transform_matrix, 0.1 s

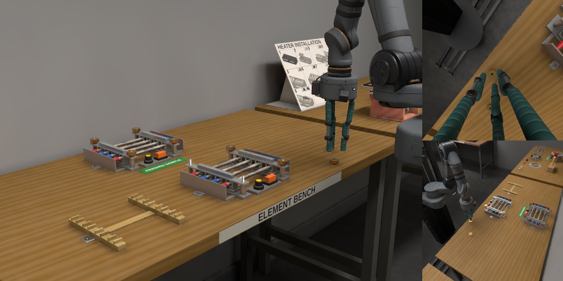R 390 3 58, -1 1 -100, 16 99 1, 31. Base. Camera -287 1232 487, 66 -70 -29, -73 -68 -1
matrix: -0.988 0.156 -0.007 0.390 0.156 0.988 0.014 0.003 0.009 0.012 -1.000 0.058; gripper: 0.031
base: 0.000 0.000 0.000

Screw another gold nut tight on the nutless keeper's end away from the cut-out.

matrix: -0.988 0.154 -0.004 0.390 0.154 0.988 0.006 0.003 0.005 0.006 -1.000 0.044
